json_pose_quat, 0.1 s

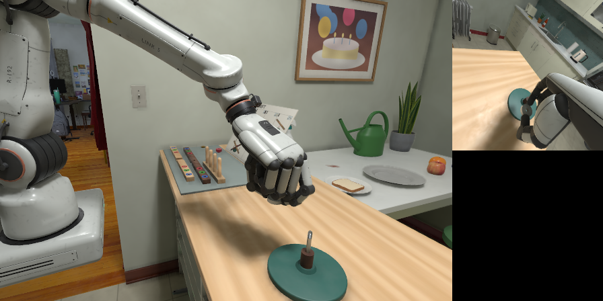R 540 -302 118, 0 1 -100, 40 -91 -1, 15, tips 25 40 154, 25 90 156, 9 62 93, -14 60 83, -31 58 75. Base. Camera 247 -666 367, 42 86 -28, 90 -43 1
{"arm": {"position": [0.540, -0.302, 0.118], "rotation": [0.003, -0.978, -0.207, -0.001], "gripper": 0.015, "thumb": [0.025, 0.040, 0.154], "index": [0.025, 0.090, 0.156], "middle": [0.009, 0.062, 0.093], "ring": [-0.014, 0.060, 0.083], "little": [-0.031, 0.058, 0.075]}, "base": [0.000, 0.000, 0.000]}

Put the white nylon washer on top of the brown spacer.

{"arm": {"position": [0.550, -0.354, 0.119], "rotation": [-0.003, -0.985, -0.170, 0.000], "gripper": 0.000, "thumb": [0.026, 0.043, 0.153], "index": [0.026, 0.087, 0.155], "ring": [-0.014, 0.060, 0.082], "little": [-0.030, 0.058, 0.075]}}
